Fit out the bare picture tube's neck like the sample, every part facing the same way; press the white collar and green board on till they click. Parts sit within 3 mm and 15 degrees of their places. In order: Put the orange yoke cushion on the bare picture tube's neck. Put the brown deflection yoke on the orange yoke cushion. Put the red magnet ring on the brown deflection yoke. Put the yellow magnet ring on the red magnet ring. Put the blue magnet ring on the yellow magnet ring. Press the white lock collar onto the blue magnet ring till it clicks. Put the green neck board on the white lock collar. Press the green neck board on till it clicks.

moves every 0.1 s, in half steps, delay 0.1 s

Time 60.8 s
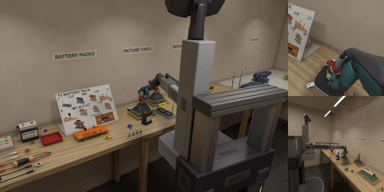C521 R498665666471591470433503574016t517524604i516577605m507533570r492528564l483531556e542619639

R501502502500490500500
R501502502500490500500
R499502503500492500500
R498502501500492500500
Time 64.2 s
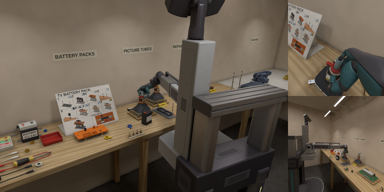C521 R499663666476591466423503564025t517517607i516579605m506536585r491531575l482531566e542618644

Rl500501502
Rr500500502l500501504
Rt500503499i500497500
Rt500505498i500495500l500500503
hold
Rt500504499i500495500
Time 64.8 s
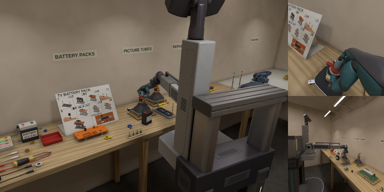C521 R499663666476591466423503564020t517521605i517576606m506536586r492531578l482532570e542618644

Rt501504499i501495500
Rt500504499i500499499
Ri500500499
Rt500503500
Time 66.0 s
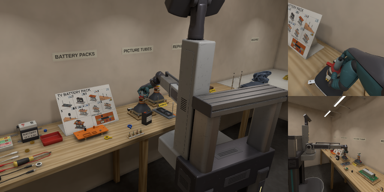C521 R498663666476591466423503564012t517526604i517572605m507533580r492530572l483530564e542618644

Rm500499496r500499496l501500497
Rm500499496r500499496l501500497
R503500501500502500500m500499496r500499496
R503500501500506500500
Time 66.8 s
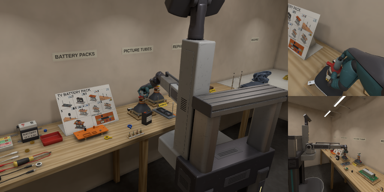C521 R499663666474591467426503568011t518526604i517572605m507532571r492528566l483531557e542618642

R502500499501510502500
R503500501500510500500
R502500499500510500500
R502500499500508500500
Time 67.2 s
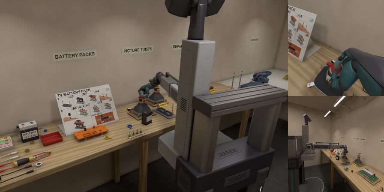C521 R498663666472591469432503573011t517526604i517572605m507533570r492528564l483531557e542618640

R503502501500506500500
R503502501500504500500
hold
hold
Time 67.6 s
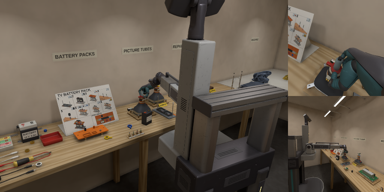C521 R498663666470591470434503575011t517526604i517572605m507533570r492528564l483531557e542618639

hold
Rt500502499i500496499r500500499
Rt500500499i500499500r500500501l501500500
Rt500499500i500501500r499500500l500500499
Rr500500499l499500500
Rt500499501i500501500r500500499l500500501
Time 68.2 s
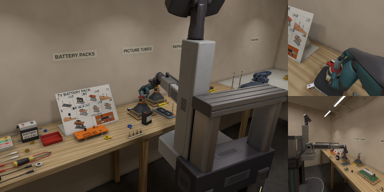C521 R499663666470591471434503575013t517525604i517573605m507533570r491528565l483531556e542618639

Rt500498501i500501500l500500501
Rt499495502i499505500m500500501r500500501
Rt499494502i499507501m500501508r500501506l500500506
Rt499495501i499505500m500502509l500500509
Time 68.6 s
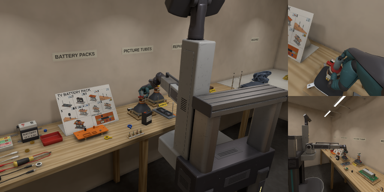C521 R499663666470591471434503575018t517522606i516577605m507533570r492528566l482531557e542618639

Ri500501500m500502509r500502509l500501510
Rm500502508l500501505
Rt500499500m500502507r499502504
Ri500499500m500502505r500501502l500501502
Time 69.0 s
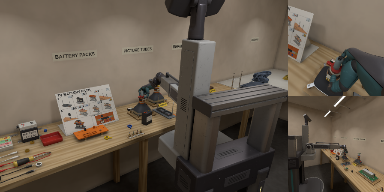C521 R499663666470591471434503575024t516518606i516580605m507535583r492530575l482532567e542618639

Rr500501502l500501504
hold
R501494502m500500501
R503486503l500500501
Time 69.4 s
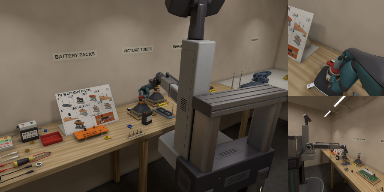C521 R499663666470591471434503575025t516518606i516579605m507537586r492531578l482533570e542618639

R510472509
R522456520
R531440527500502500500
R534428528500506500500
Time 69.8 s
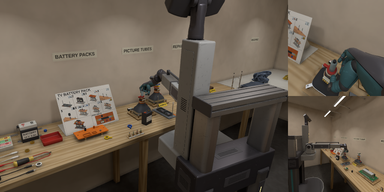C521 R503654670470591471435503576025t516518606i516579605m507536587r492532578l482533570e545610641

R519428517500512500500
R491440499500518500500
R453468477502524499500
R424498460502528499500
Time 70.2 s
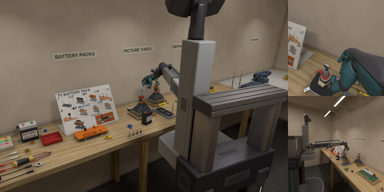C521 R501642670467591475445503583025t516518606i516579605m507536587r492532578l482533570e543600638

R409518450500528500500
R408530446500528500500
R411536443500528500500
R415540437503526501500
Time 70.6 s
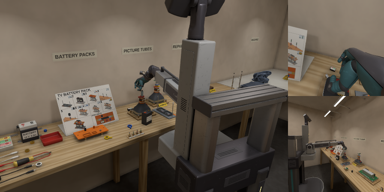C521 R482648659464592483463503593025t516518606i516579605m507536587r492532578l482533570e526605621

R423540430503526501500
R430540423500526500500
R435540420500528500500
R440540416500528500500
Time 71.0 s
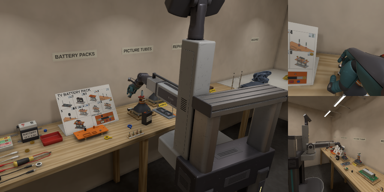C521 R467656644461592491481502598025t516518606i516579605m507536587r492532578l482533570e511612602

R448542410500526500500
R453542406498526501500
R461542404497526499500
R468542401499526498500
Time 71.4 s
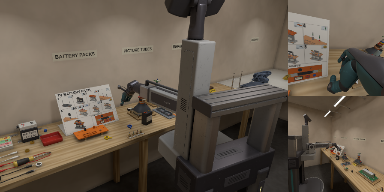C521 R457665624461592499500501600025t516518606i516579605m507536587r492532578l482533570e499619581

R476542400499526498500
R484540397498528501500
R492538396498528501500
R496538395497526499500
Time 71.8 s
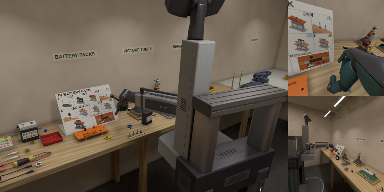C521 R453673603462592508520500598025t516518606i516579605m507536587r492532578l482533570e492626559

R495542398497526499500
R491546399497526499500
R486548403497526499500
R480550409497526499500
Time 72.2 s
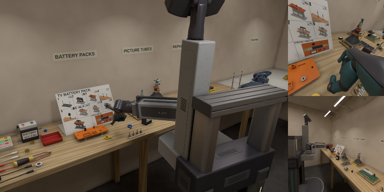C521 R452682582464592515538500592025t516518606i516579605m507536587r492532578l482533570e486633540

R476548423497524497500
R476542439497520497500
R481532458497514499500
R487522475497508499500
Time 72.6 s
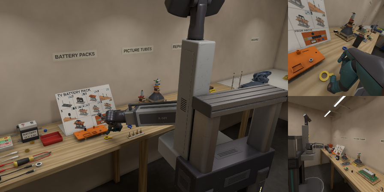C521 R448690568467592520551499586025t516518606i516579605m507536587r492532578l482533570e477640528

R493510488497504499500
hold
R501500502498500501500
hold
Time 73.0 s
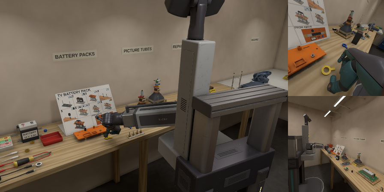C521 R447692566468593520553499585025t516518606i516579605m507536587r492532578l482533570e475641527

hold
R501500502
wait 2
R494506506
R487514511
R481526518
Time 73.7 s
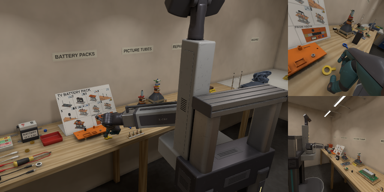C521 R445693567468593520553500585025t516518606i516579605m507536587r492532578l482533570e474642528

R478534521
R479540518
R484538514
R492530507
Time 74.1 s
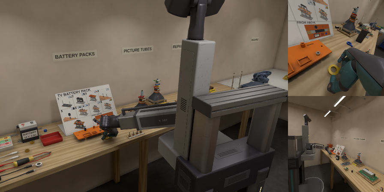C521 R441701570468593520553500585025t516518606i516579605m507536587r492532578l482533570e469649531

R497518503
R501508502
hold
hold
Rt499502500i500498500
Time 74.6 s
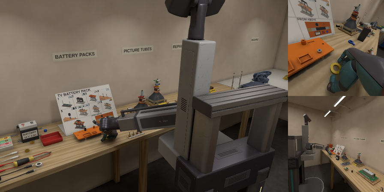C521 R441703570468593520552500585024t517518606i516579605m507536587r492532578l482533570e469650531

Rt500504498i500495500
hold
Rt500504498i500495500
Rt500505499
Rt500505500i500496501
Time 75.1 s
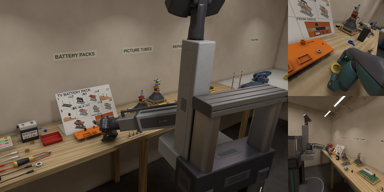C521 R441703571468593520553499585017t517524604i517575604m507536587r492532578l482533570e469651531

Ri500496501
Rt500499500i500501500
Rt500500499i500498500m500500499r500500499l501500500
Rt500502499i500495499m500498496r500499496l501499497
Rt501505499i501493499l502499496
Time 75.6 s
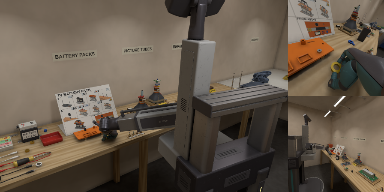C521 R441703571468593520553499585014t517526604i517574604m507536585r492531577l482532569e469651531

Rm500498496r500499496l502499496
Rt501505499i501494499m500498496r500499496l502499496
Rm500498496r500499496l501499496
Rm500499496r500499496l501499496
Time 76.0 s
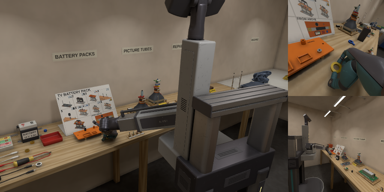C521 R441703571468593520553500585012t517526604i517573604m507533580r492530573l484531563e469651531

Rt500505498m500499496r500499496l501499496
R501498502m500499496r500499496
R501490502m500499496r500499496l500500498
R501472502i500495499m500499496r500499496
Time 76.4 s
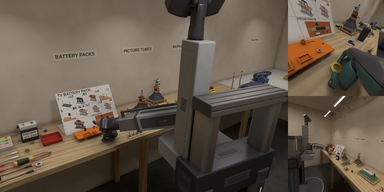C521 R441702571468593520553500585011t517526604i517572604m507532575r492529568l484530559e469650531

R501454504498504501500t500503499i500497500m500500497r500500496l500501499
R509438512498508501500t500502499i500498500m500501499r500501498l500501501
R515426522500514500500m500501502l500501503
R524422538500520500500r499501500
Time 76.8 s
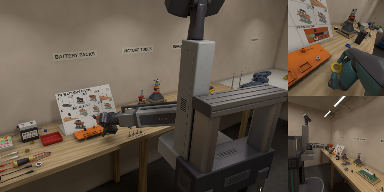C521 R442690573469593521557500582012t517526604i517573605m507532573r492529567l483531559e469640533

R534424553500526500500t500503499i500496499
R547434570500528500500t500504499m500500499r500500498l501500500
R553446581502526499500i501495498m500500498r500500496l501500499
R557454586502526499500t501505499i501494498m500500497l501500498
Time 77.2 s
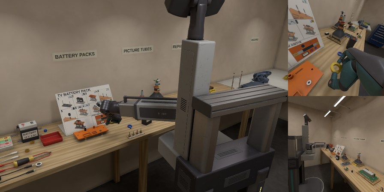C521 R451676586473593526571501570012t517525604i517572605m507532573r492529566l483531559e471628544

R557456588500526500500t501506499m500500497
R558458590500526500500t501506498
R558460590502526499500t501507498i501494498r500500498
R558460590502526499500
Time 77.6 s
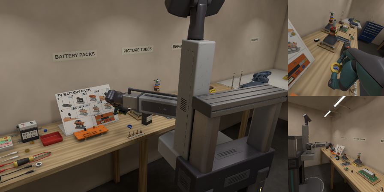C521 R463667604479593531583501556012t517526604i517572605m507532571r492529565l483531557e476621560

R557458588502526499500
R557458588499526498500
R557460588499526498500
R558462590502526499500
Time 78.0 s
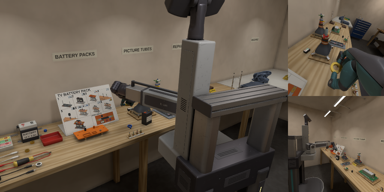C521 R475659622485593534592501540012t517526604i517572605m507532571r492529564l483531557e479614577

R558462590502526499500
R559464591502526499500
R559468591502526499500
R557474588502526499500
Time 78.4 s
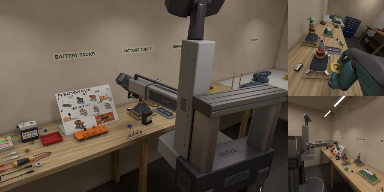C521 R487651641491593536598500522012t517526604i517572605m507532570r492529564l483531557e484607597

R555480582500524500500t500506498i501495499m500500499l501500500
R547486572500520500500t500505498i501496499
R539492560500516500500
R528496541502510499500t500504499i500497499m500500501l500500501
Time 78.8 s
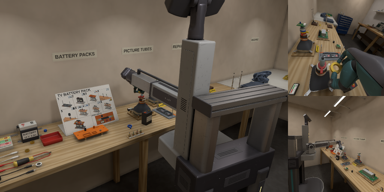C521 R497648656497593537600501507012t517526604i517572605m507533570r492529564l483531557e488604613

R517498524502506499500t500503499m500500503r499500500l501500503
R506500511m500500505r499500502l501500504
Rl501500504
R501500502m500501503r500501502
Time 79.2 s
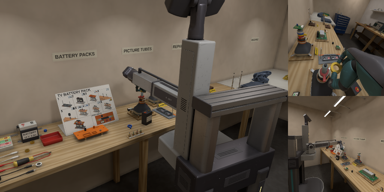C521 R499648659498593538600500504012t517526604i517572605m507532574r492529567l483530560e489605617

hold
hold
R502500510
R501500521500502500500
R499500532
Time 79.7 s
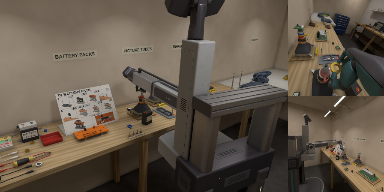C521 R499648660498593538600500504012t517526604i517572605m507533576r492530568l483530561e489604618

R499500539501502502500
R500504536m500500501l500501502
R501510527
R501514515
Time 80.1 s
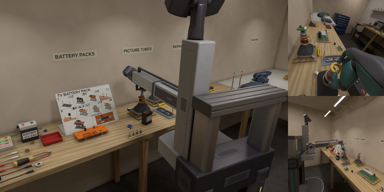C521 R498649667498592538600501503012t517526604i517572605m507533576r492530569l483531561e488605625

R500516506
R501518502
R501520502
R503526501
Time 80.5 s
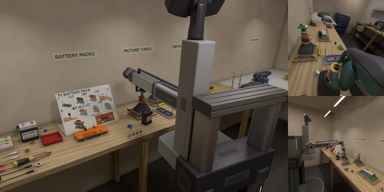C521 R498652668498592538600501503013t517525604i517572605m507533576r492530569l482531562e488608625

R503532501
R503536501
R501534502
R501524502
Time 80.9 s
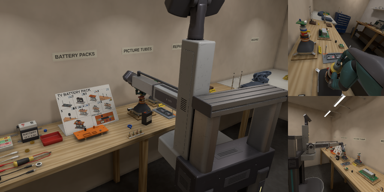C521 R498659668498592538600501503013t517525604i517572605m507533576r492530569l482531562e488614625

R501514502
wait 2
R503502501t500505499m500500499r499499498l501500500
Ri500496499m500500497r499499497l501500498
Rt501506499i501495499m500499496r500499496l501500497
Ri501494498m500499496r500500496
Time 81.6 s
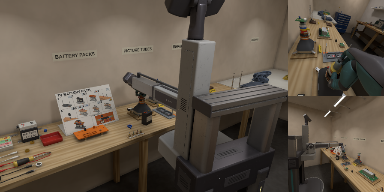C521 R498661668498592538600501503012t517525604i517572605m507533574r492529567l482531560e488616625

Rt500505499i500496499m500500498r500500498
Rt500502500i500499500m500500501r500500501l500500501
Rt500499500i500501500m500501502r500500502
Ri500501500
Rt500499500i500501500
Rt500499500i500501500m500500501
Rt499497501i499503500
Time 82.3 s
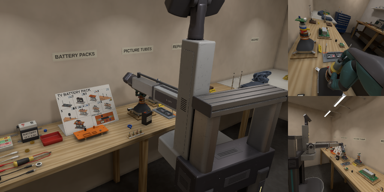C521 R498661668498592538600501503014t517524604i517573605m507533574r492529567l482531559e488616625

Rt498493503i499506501m500500505r500500503l500500503
R501500502t499494502i499504500m500502508r500500505l500500505
Rt500497501m500502508r500500505l500500503
Ri500501500m500502507r499500504l501500505
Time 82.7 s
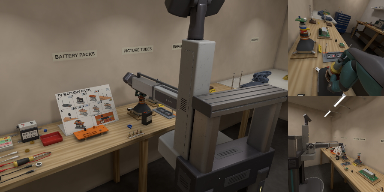C521 R498661668498592538600501503024t516518606i516578605m507534580r492529571l482531563e488616625

Rr499502505l500502506
Rm499501503r500501503l500501503
Rr500501502l500501502
Rr500501501l500501502
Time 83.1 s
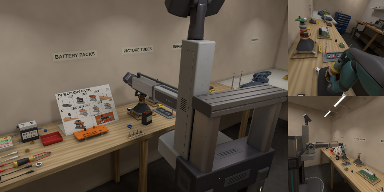C521 R498661668498592538600501503025t516518606i516579605m506536586r492530576l482532568e488616625

hold
R502492499
R501482496l500500501
R501466480l500500501
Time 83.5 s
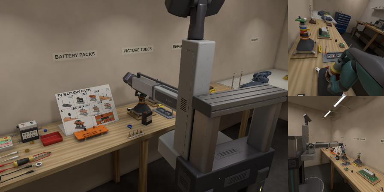C521 R498660667498592538600501503025t516518606i516579605m506536586r491531578l482533569e488614625

R502454463
R495456440500502500500l500500501
R488468419
R475494409500504500500
